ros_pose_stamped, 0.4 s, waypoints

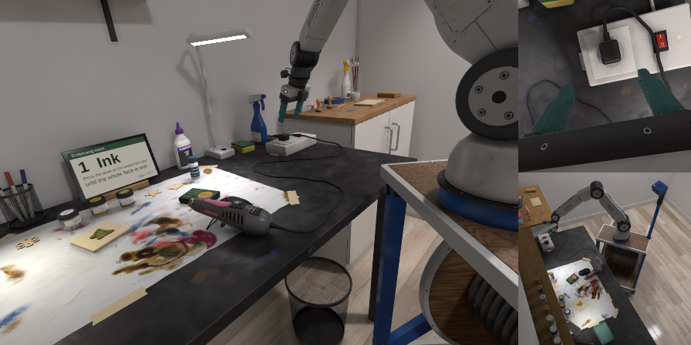R 539 -641 148, 25 -25 -94, -71 -71 0, 80. Camera 613 390 343, 5 -93 -37, -100 -2 -9
pose: {position: {x: 0.5388, y: -0.6407, z: 0.1483}, orientation: {x: 0.908, y: -0.377, z: 0.166, w: 0.069}}
gripper: {position: 0.0795}

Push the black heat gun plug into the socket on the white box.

finished: true
